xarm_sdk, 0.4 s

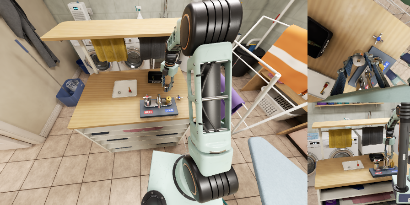R 557 132 112, 1 0 -100, -51 -86 0, 46. Camera -6 146 645, 60 9 -80, 15 -99 0
arm.set_servo_cartesian([557.4, 132.2, 112.4, -180.0, -0.3, -30.8])
arm.set_gripper_position(286)

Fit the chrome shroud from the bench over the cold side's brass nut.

arm.set_servo_cartesian([486.6, 114.9, 162.5, -180.1, -0.1, -30.8])
arm.set_gripper_position(230)
